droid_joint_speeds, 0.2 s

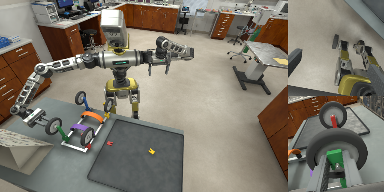R joints 67 82 -104 57 5 84 59, 402 -481 175, 46 85 -26, 88 -48 0, 23. L joints 117 65 -73 128 -53 113 -107, 268 240 388, 0 0 -100, 0 -100 0, 110. Torso joints 478. Base. Camera 1003 -51 883, -71 19 -67, 22 97 5

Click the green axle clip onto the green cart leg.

[-0.04, -0.04, -0.01, -0.05, 0.04, 0.01, -0.04, 1.00, 0.00, 0.00, 0.00, 0.00, 0.00, 0.00, 0.00, 0.00, 0.000, 0.000, 0.000, 0.00]
